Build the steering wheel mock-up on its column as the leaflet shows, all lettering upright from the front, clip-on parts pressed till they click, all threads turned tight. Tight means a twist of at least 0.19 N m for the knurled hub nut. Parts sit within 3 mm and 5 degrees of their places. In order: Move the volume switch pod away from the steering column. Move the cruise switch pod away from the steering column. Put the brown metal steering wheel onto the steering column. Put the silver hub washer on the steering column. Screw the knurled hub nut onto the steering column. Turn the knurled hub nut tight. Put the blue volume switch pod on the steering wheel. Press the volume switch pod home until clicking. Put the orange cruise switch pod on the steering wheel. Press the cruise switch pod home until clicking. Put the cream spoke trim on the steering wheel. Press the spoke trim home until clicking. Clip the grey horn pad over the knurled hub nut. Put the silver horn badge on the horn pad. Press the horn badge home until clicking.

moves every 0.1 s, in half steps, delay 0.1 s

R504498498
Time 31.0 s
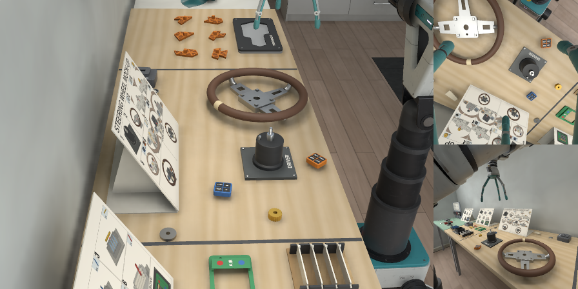C537 R550649601500600500508500400175t500404700i583548700m417548700e575596683

B501503500
B502511500
B505522500
B507532500
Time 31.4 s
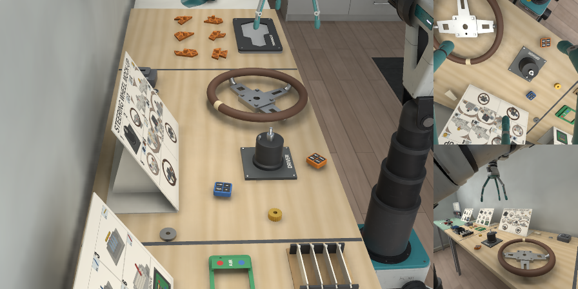C537 R550649598500600499508499400175t500404700i583548700m417548700e574596678

B510542500
B511550500
B513557500
B514561500
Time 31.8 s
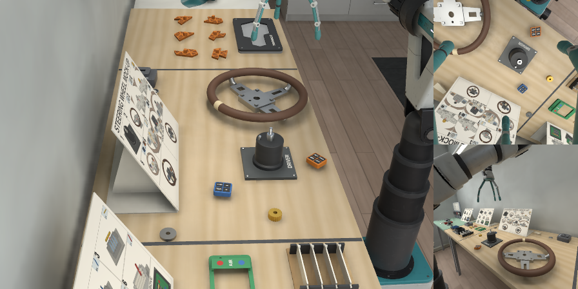C537 R547649575500600500508500400175t500404700i583548700m417548700e571596655

B515564500
B515565500
B515564500
B514562500
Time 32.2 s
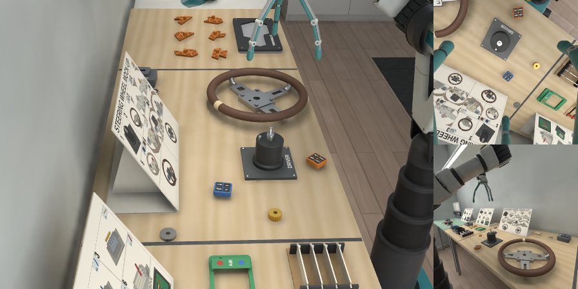C537 R542649546500600500508500400175t500404700i583548700m417548700e567596628

B513558501
B512553501
B511545500
B508536500
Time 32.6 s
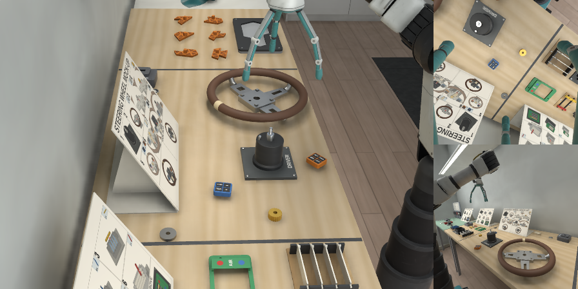C537 R539649522500600500508500400175t500404700i583548700m417548700e564596606

B506526500
R503498506 B504515500
hold
hold
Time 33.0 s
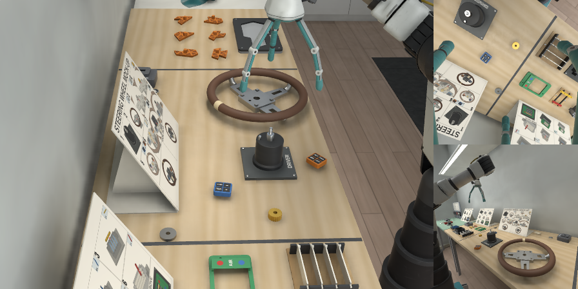C537 R537649514500600500508500400175t500404700i583548700m417548700e563597599

hold
hold
hold
hold
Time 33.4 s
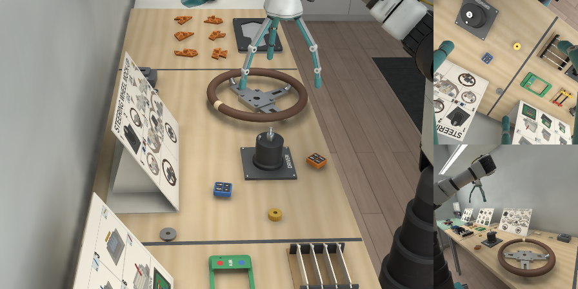C537 R537649517500600499508499400175t500404700i583548700m417548700e563597599

hold
hold
hold
hold
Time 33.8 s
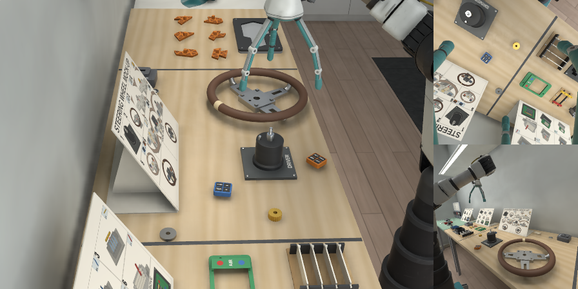C537 R537649515500600500508500400175t500404700i583548700m417548700e562596598

R496518500500498500500t500504500i497498500m503498500
R487542502500494500500t500509500i492495500m508495500
R474576508500490500500t500512500i490494500m510494500
R462602513500488500500t500511500i490495500m510495500
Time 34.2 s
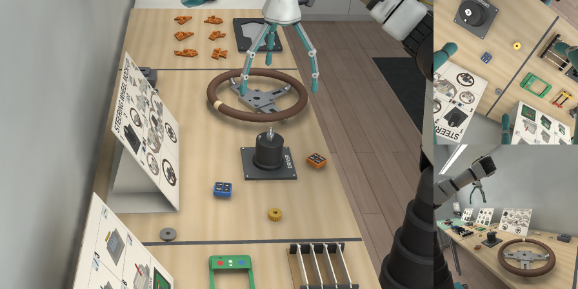C537 R535654516500600500510500401160t500414700i575543700m425543700e561599599

R456624516500486500500t500511500i490495500m510495500
R453636517500484500500t500511500i491495500m509495500
R451642518500482500500t500511500i491494500m509494500
R451644518501482503500t500511500i491494500m509494500
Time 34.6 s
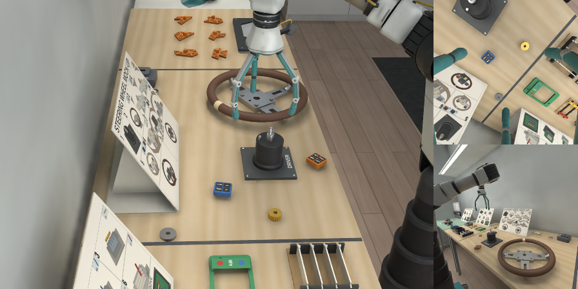C537 R527676519501600500519500402131t500429700i562536700m438536700e557611602

R449646517501482503500t500511500i490494500m510494500e482572511
R449646517501482503500t500511500i490495500m510495500e485570510
R449646517499482502500t500511500i490495500m510495500e485568503
R451644518499482502500t500511500i490494500m510494500
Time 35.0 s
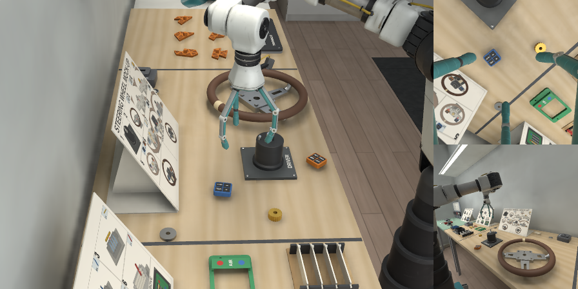C537 R519700522500600500529500404101t500444700i550529700m450529700e554622603

R453636517499484502500t500511500i490494500m510494500
R456624516499486502500t500512500i490494500m510494500
R465600512501488503500t500504499i495497499m505497499
R476572509t500517497i479488496m521488496
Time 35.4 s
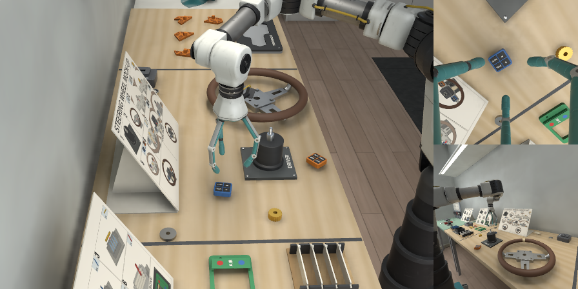C537 R511721525501600500537500407074t500457700i538522699m462522700e552632602

R486542504501494503500t500502500i497498500m503498500
Rt500512499i486492498m514492498
Rt500494502i508505502m492505502
R501500498500500500500t500495501i507504501m493504501
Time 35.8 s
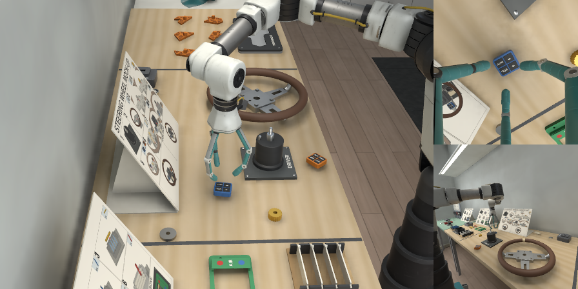C537 R509726526500600500539500408049t500467699i526515698m474515698e552635601

R504498498
hold
R504506498
R503524499
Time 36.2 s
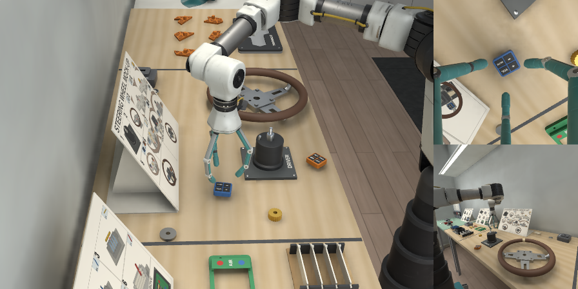C537 R509727526500600500539500408067t500460700i535520699m465520699e552635601

R504544500
R504556500
R504558500
R504554498
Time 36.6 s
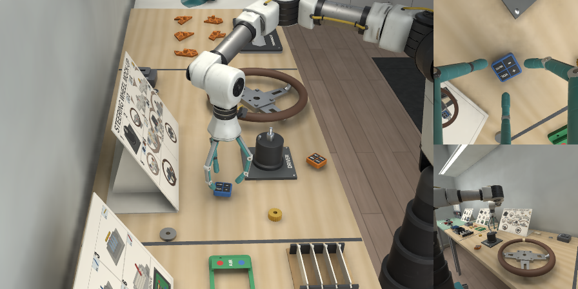C537 R509735526500600500539500408067t500460700i535520699m465520699e551639601

R503540499
R503524499
hold
hold
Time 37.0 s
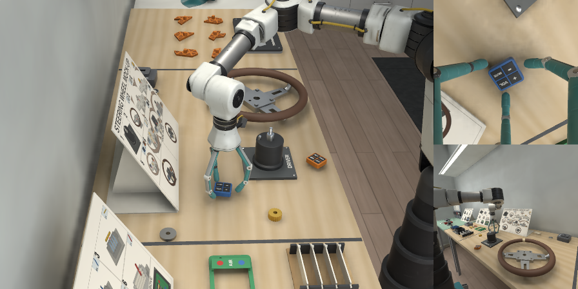C537 R509740526500600500539500408067t500460700i535520699m465520699e551642600

hold
hold
hold
R502496497
R503494495
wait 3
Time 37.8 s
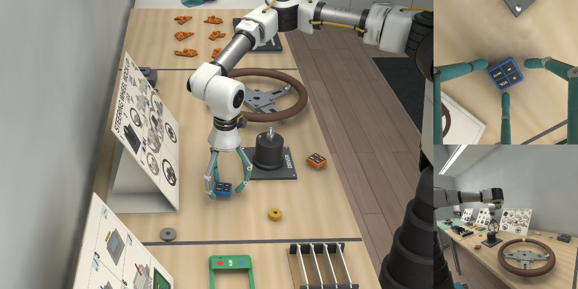C537 R509740526500600500539500408067t500460700i535520699m465520699e551642600

Rt500503500i498499500m502499500
Rt500508500i493496500m507496500
Rt500512500i490494500m510494500
Rt500512500i490494500m510494500
Rt500506500i496498500m504497500
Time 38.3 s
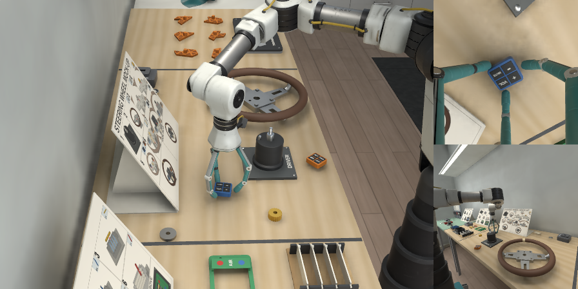C537 R509740526500600500539500408050t500470700i527516699m472516700e551642600

Rt500503499i497498499m504497499
Rt500508497i491494497m510493497
Rt500513496i485491495m516490495
Rt500514496i484491495m517489495
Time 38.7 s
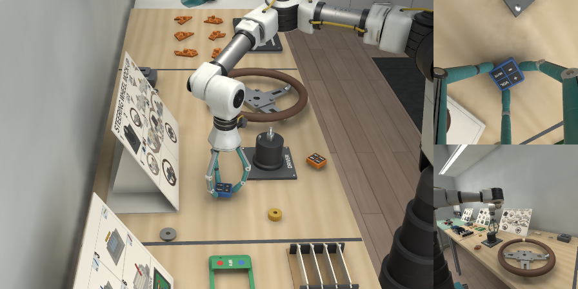C537 R509740526500600500539500408047t500471699i526515699m473516700e551642600

Rt500513497i485491496
Rt500512497
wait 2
R498478492
R489462480
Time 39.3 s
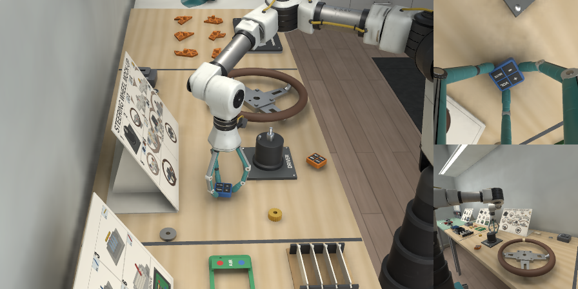C537 R509740526500600500539500408046t500472699i525515699m474516700e551642600

R464462454e479486453
R447482432e469498426
R451512437500500500500
R469532454
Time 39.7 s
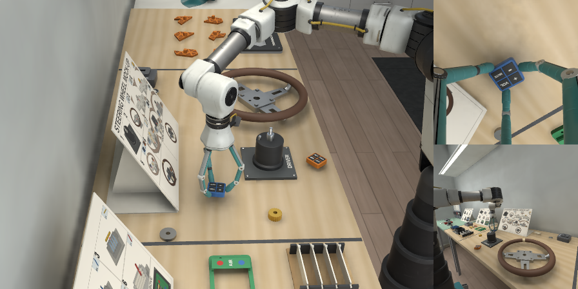C537 R502737516501600500539500408046t500472699i525515699m474516700e547641591

R487528479
hold
R499504497i485492496m516488495
hold
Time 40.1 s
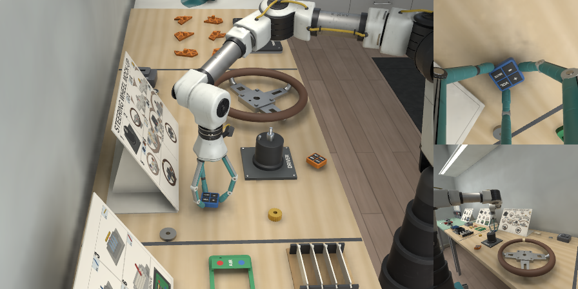C537 R500740515500600500539500408046t500472699i525515699m474516700e546643588

hold
hold
Rt500506499i493496499m508494498
R503496499t500501500i500500501m501500500
R501494498t500499500i501500500m499500500
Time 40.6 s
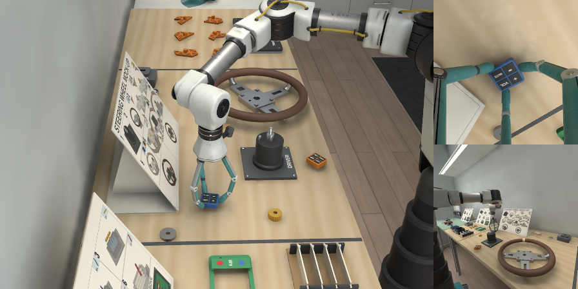C537 R500740515500600500539500408048t500471699i526516699m473517700e546643588

R504490498t500498500i501501500m499500500
R510474499500498500500t500498500i501501499m498500500
R524458502500494500500t500498500i502501500m498501500
R559452511500480500500t500492500i507504500m493504500
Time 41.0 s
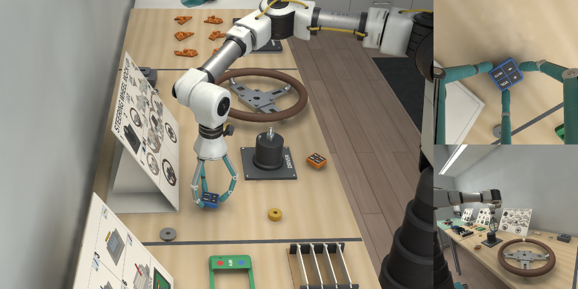C537 R501737515500600500540500408052t500468699i527517699m470517700e546642589

R595458520500464500500t500492500i507503500m495503500
R628470530500448500500t500494500i506502500
R646478536501438498500
R654482541501434498500e542478580
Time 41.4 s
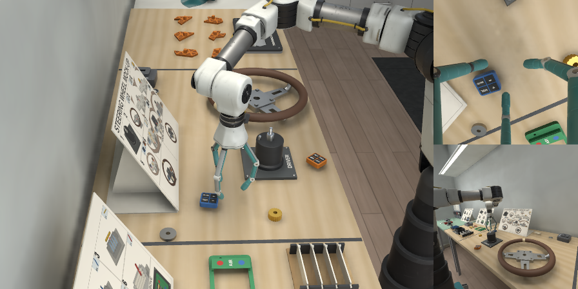C537 R519732519499600500561500421067t500460699i534520699m466520700e551637600

R656486546501432498500
R652486557501430498500
R647488569501428498500
R640486581501428498500
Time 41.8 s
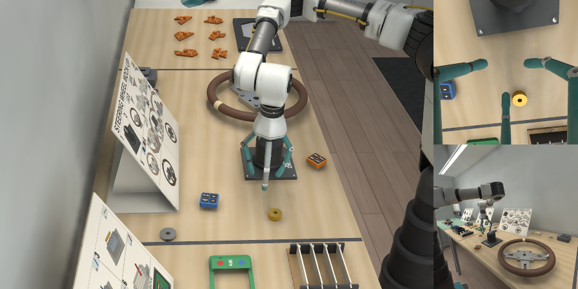C537 R543730528499600500587501450067t500460699i535520699m466520700e559635613

R634486591501430498500e587498601
R627486601501430498500e602496607
R622488605501432498500
R609488602501436498500
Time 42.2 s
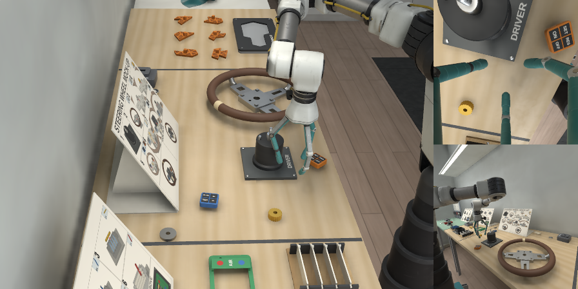C537 R564728544499600499599501488067t500460699i535520699m466520700e574634630

R596490597501442498500
R573490577501454498500
R553492556501466498500
R531494530
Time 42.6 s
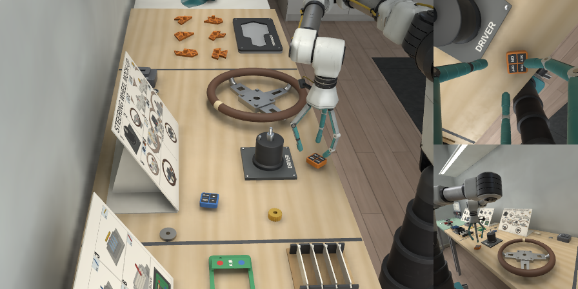C537 R577726559500600499599501516067t500460699i535520699m466520700e595637644

hold
R506498501
hold
hold
